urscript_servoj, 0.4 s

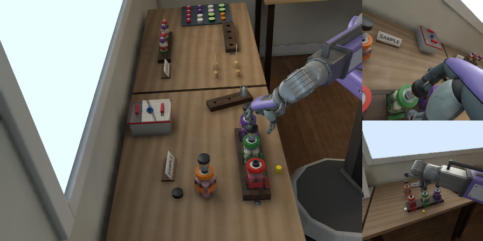R joints -28 99 82 -37 -94 81, 614 175 192, 0 0 -100, 53 -85 0, 46, tips 15 17 122, 24 77 123, 6 78 122, -8 31 78, -18 32 70. Torso joints 684. Base. Camera 1130 1054 1071, -21 -74 -64, -93 34 -9
servoj([-0.4861, 1.7293, 0.082, -0.6469, -1.6489, 1.4185])
rq_move(129)
set_thumb([0.015, 0.017, 0.122])
set_index([0.024, 0.077, 0.123])
set_middle([0.006, 0.078, 0.122])
set_ring([-0.008, 0.031, 0.078])
set_little([-0.018, 0.032, 0.070])
set_torso([0.684])
set_base([0.000, 0.000, 0.0000])

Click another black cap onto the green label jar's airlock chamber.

servoj([-0.4856, 1.7070, 0.081, -0.6437, -1.6317, 1.4308])
rq_move(128)
set_thumb([0.015, 0.016, 0.122])
set_index([0.024, 0.078, 0.123])
set_middle([0.006, 0.078, 0.123])
set_ring([-0.009, 0.031, 0.077])
